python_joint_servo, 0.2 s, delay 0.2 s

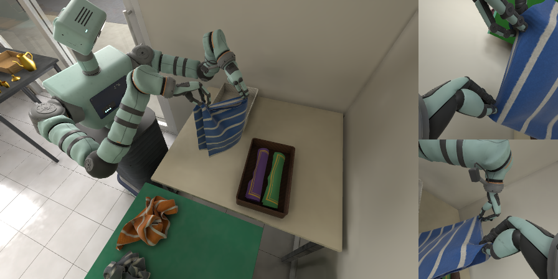R joints 92 25 -34 99 70 -95 48, 567 86 394, 49 15 -86, 53 73 43, 0, tips 7 35 103, 18 38 104, 2 47 106. L joints 74 44 -8 97 79 -103 25, 650 206 382, 49 8 -87, -72 60 -34, 0, tips 12 -32 105, 18 -43 106, 4 -43 106. Torso joints 176. Base. Camera 881 -292 838, -39 47 -79, 82 56 -7
right.servo_j([1.610, 0.428, -0.599, 1.721, 1.222, -1.649, 0.846])
right.gripper.move(0.000)
right.move_thumb(0.007, 0.035, 0.103)
right.move_index(0.018, 0.038, 0.104)
right.move_middle(0.002, 0.047, 0.106)
left.servo_j([1.284, 0.762, -0.139, 1.698, 1.382, -1.798, 0.439])
left.gripper.move(0.000)
left.move_thumb(0.012, -0.032, 0.105)
left.move_index(0.018, -0.043, 0.106)
left.move_middle(0.004, -0.043, 0.106)
torso.move(0.176)
base.move(0.000, 0.000, 0.000)

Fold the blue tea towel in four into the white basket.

right.servo_j([1.612, 0.428, -0.601, 1.724, 1.224, -1.658, 0.856])
right.move_thumb(0.019, 0.070, 0.081)
right.move_index(0.014, 0.014, 0.088)
right.move_middle(0.005, 0.031, 0.098)
left.servo_j([1.282, 0.763, -0.137, 1.697, 1.383, -1.797, 0.434])
left.move_thumb(0.016, -0.057, 0.095)
left.move_index(0.016, -0.026, 0.098)
left.move_middle(0.004, -0.034, 0.101)
base.move(0.000, 0.000, 0.008)
